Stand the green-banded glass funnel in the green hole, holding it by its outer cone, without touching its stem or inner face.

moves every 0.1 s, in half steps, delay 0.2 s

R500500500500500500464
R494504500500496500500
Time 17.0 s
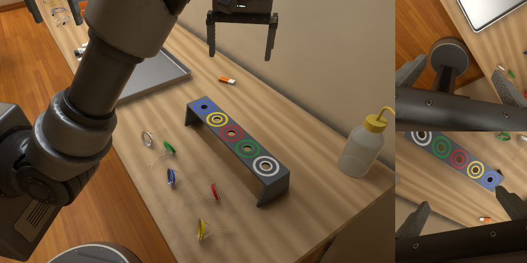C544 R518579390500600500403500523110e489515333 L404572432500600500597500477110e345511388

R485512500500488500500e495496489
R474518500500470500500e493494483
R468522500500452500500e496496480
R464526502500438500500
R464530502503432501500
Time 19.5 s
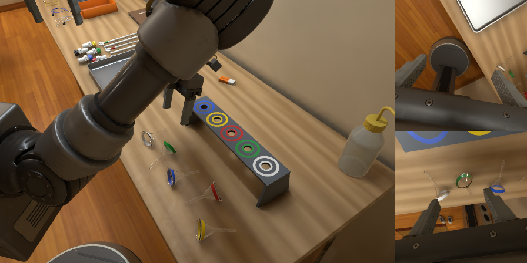C544 R477622388476595478567500426074e504530343 L404572432500600500597500477110e345511388

R494526496
R499514498500500500500
hold
hold
hold
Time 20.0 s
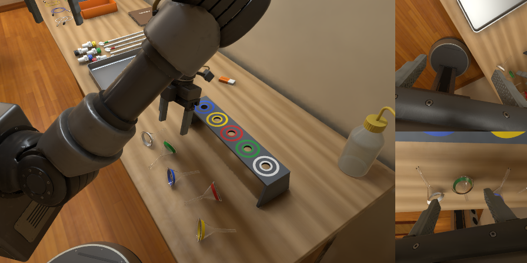C544 R476628387476594475573500431074e505532347 L404572432500600500597500477110e345511387

R495512493
R491528489
R488548481
R485560480
R483562481
R486552486
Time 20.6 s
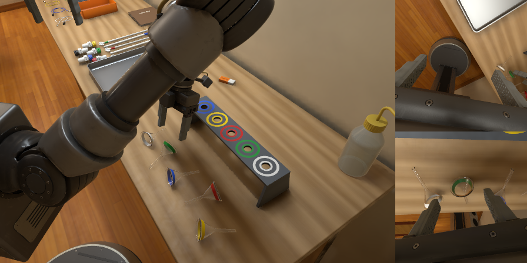C544 R474634385477594475573500431074e508536348 L404572432500600500597500477110e345511388

R490536491
R495522493
hold
R499502498
hold
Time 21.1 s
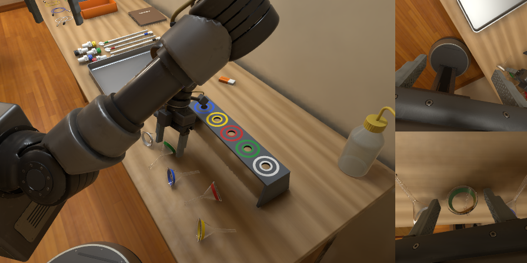C544 R471644382476594475573500431074e510541352 L404572432500600500597500477110e345511388

R498500501500500500472
hold
hold
R500500500
hold
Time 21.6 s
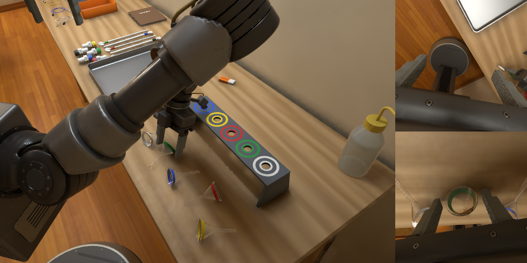C544 R471645382476594475573500431053e510541352 L404572432500600500597500477110e345511388

hold
hold
R500500500500500500496
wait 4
R500484500
R502462499
R507428497503502501500
R515404494504500505500
R526394489509486516500
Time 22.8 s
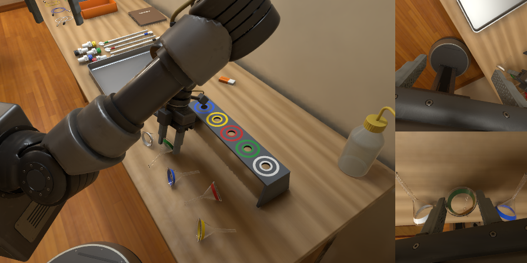C544 R472640382476594475573500431049e509537347 L404572432500600500597500477110e345511388

R533402486514470524500
R538422486520458533500
R536440487525454535500
R538452486528452536500
R538458486531454533500
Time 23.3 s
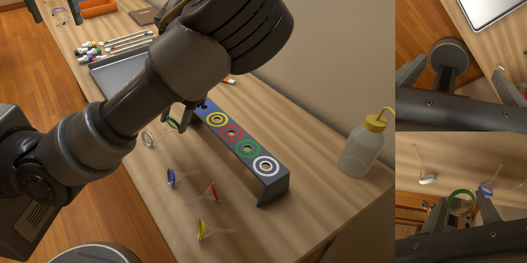C544 R479617379464591481583522448049e509534327 L404572432500600500597500477110e345511388

R540462486535454531500
R540464486538456530500
R542470487540456529500
R544474486541456526500
R544478486541456526500
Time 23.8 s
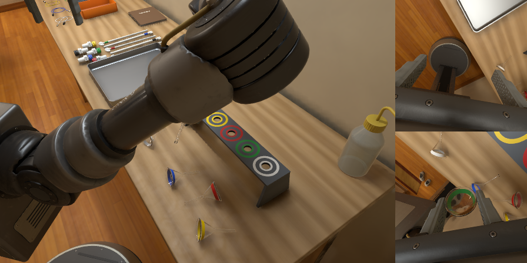C544 R489607376445583490584554493049e509535318 L404572432500600500597500477110e345511388

R542478487542456524500
R541482485542456524500
R543486484540456524500
R543488484540454524500
R544490486540454524500
